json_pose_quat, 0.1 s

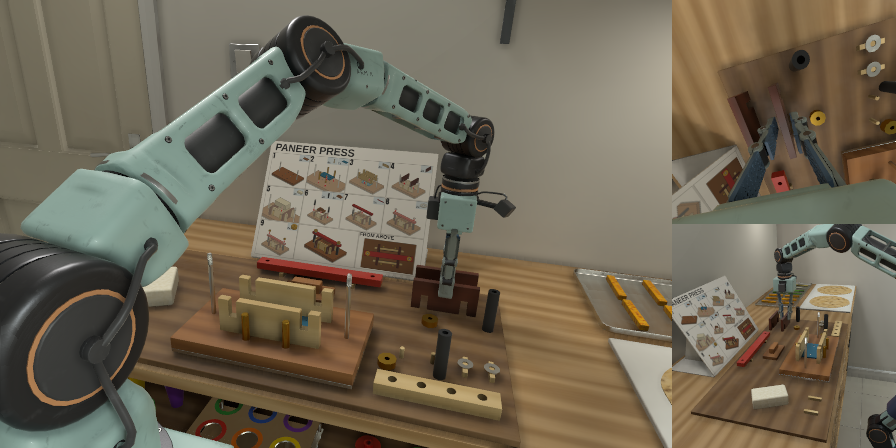R 615 -277 73, 0 0 -100, -100 0 0, 24. Base. Camera -159 -254 466, 91 23 -35, 26 -97 3
{"arm": {"position": [0.615, -0.277, 0.073], "rotation": [0.001, 0.707, -0.707, -0.002], "gripper": 0.024}, "base": [0.000, 0.000, 0.000]}

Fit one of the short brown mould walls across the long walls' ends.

{"arm": {"position": [0.615, -0.277, 0.070], "rotation": [0.000, 0.707, -0.708, -0.001]}}
